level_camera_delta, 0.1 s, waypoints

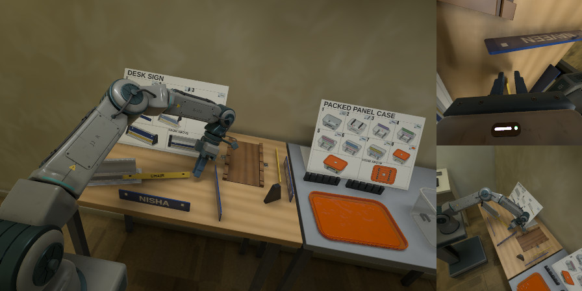R 6 617 701, -30 87 -39, 22 -34 -92, 22. Camera 1496, 8 57 82, 99 -14 0

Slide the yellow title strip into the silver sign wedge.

R499500500500500499500
